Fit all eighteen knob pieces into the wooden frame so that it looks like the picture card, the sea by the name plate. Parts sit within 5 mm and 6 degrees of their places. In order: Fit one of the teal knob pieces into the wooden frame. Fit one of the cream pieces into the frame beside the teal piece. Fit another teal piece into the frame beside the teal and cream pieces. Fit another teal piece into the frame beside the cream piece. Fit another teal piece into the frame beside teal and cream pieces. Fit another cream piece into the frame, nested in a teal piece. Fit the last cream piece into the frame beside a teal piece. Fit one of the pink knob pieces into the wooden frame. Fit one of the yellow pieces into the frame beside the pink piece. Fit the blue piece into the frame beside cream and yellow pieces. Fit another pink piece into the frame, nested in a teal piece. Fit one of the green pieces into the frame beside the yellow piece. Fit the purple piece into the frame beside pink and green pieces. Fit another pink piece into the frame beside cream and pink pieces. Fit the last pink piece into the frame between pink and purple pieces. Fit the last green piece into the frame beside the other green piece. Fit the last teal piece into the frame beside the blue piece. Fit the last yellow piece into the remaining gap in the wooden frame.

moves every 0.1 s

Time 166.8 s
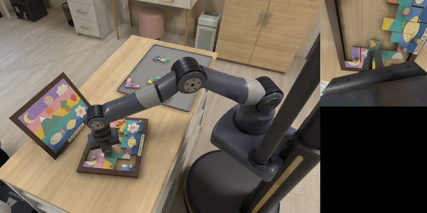C546 R445702378499600500595500530010e522613397

R501500500
hold
hold
R501500500500500500512
hold
hold
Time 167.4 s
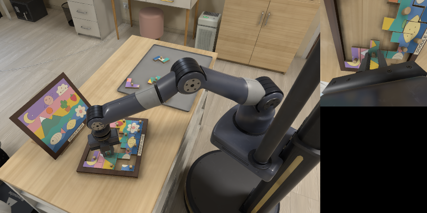C546 R445702378500600500595500530022e522613397

hold
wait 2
R501495501
R501490501
R501482502
R502476505
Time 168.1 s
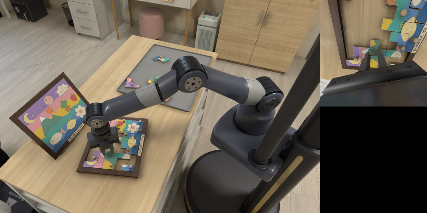C546 R445698378500600500595500530022e523611397

R503475514499501500500
R505479526498502499500
R507487541497503499500
R509494553497503499500
R510497561496504499500
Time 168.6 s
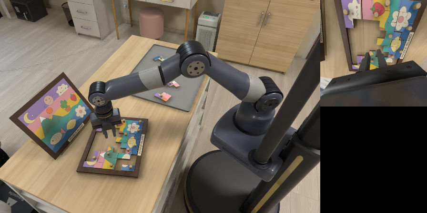C546 R448689395501600496596500526022e526602407

R511499565496505499500
R512499565496504499500
R512499565496504499500
R511499566496505499500
R511499564496505499500
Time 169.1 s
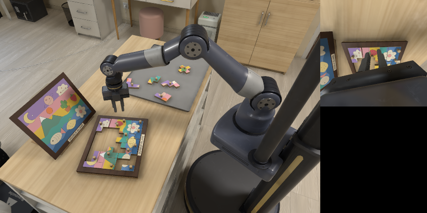C546 R452689431502599488598500518022e529600428

R512499565496504500500
R511500566496504500500
R511500565496504499500
R511501566495505499500
R511505562496505500500
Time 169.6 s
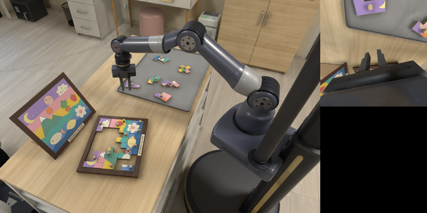C546 R457690467502598479600500510022e530607448

R510510557497504500500
R508512544497503500500
R507513532498502500500
R504510518
R502506507
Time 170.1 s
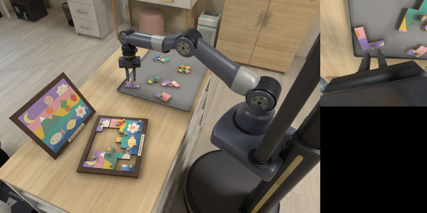C546 R460696490502597474600500505022e530622462

hold
R501500500
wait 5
R501499499
hold
hold
